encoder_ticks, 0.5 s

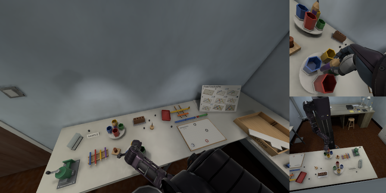R joints -7 6 -25 100 -31 -74 66, 379 -117 144, 0 0 -100, 81 -59 0, 21, tips 13 22 105, 21 56 106, 5 56 105, -9 36 47, -18 35 43. Torso joints 926. Base. Head -31 42. Camera 121 -45 874, 64 -38 -67, -51 -86 0
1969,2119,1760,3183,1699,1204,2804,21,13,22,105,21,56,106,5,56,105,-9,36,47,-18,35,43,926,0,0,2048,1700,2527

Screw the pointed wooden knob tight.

2003,2345,1651,3229,1990,1417,2531,37,13,14,105,21,64,106,5,64,105,-8,34,49,-18,34,45,926,0,0,2048,1701,2527
